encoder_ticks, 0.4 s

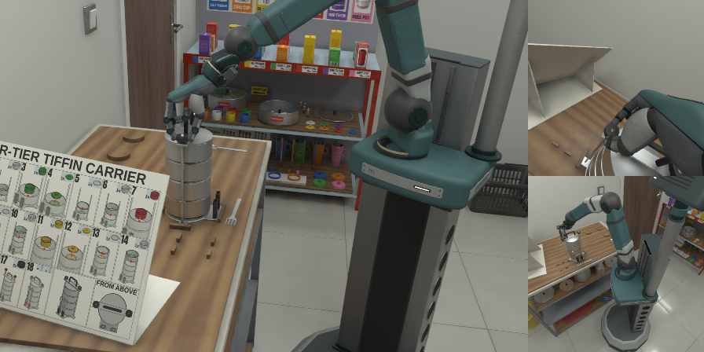R joints 40 12 112 16 24, 501 -334 1145, 22 13 -97, 52 -85 0, 10, tips 13 29 124, 16 64 125, 7 44 64. Torso joints 701. Base. Camera 1325 459 1620, -74 -51 -45, -59 80 6
2503,2185,3320,2235,2317,10,13,29,124,16,64,125,7,44,64,701,0,0,2048

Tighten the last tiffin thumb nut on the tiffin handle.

2510,2175,3350,2193,2409,15,11,25,124,16,68,125,7,44,65,701,0,0,2048
